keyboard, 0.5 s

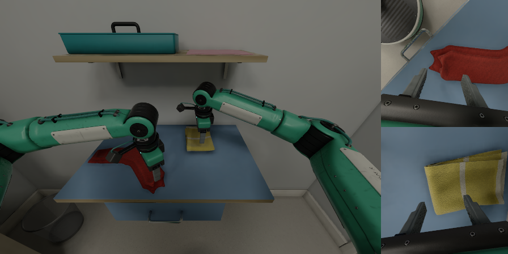R 48 371 498, -1 98 18, -7 -18 98, 70. L -132 378 306, -6 100 8, -59 -10 80, 64. Base. Head 0 33. Camera 1284, 0 55 83, 100 0 0

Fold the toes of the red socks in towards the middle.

L> f71 s1
